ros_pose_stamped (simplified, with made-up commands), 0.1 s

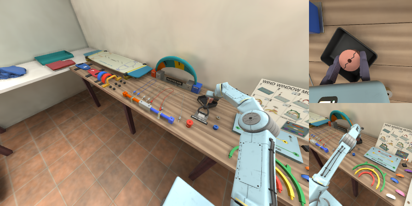R 822 227 888, 51 10 -85, 19 -98 0, 45. Base. Camera 5 234 1460, 58 44 -69, 60 -80 0
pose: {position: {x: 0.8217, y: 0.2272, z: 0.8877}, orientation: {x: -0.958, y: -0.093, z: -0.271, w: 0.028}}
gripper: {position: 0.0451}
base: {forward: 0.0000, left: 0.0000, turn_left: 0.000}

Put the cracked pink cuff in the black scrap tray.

pose: {position: {x: 0.8213, y: 0.2269, z: 0.8696}, orientation: {x: -0.957, y: -0.093, z: -0.272, w: 0.029}}
gripper: {position: 0.0374}
